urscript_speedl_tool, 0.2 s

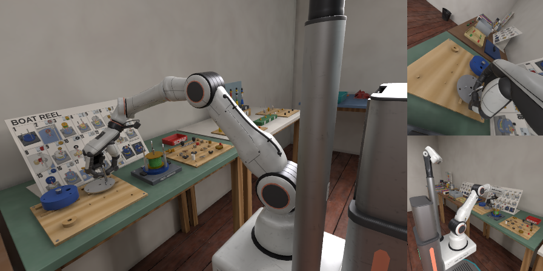R -428 392 791, -4 100 -4, -72 -6 -69, 0, tips 24 53 154, 26 78 156, 9 62 96, -14 57 86, -30 57 78. Base. Camera 426, -2 30 95, 100 8 0

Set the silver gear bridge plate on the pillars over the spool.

speedl(in_tool([0.000, 0.000, 0.000, 0.00, 0.00, 0.00]), a=5)
rq_move(255)
set_thumb([0.000, 0.000, 0.000])
set_index([0.000, 0.000, 0.000])
set_middle([0.000, -0.001, -0.013])
set_ring([0.000, 0.001, -0.013])
set_little([-0.005, 0.003, -0.006])
set_base([0.000, 0.000, 0.00])
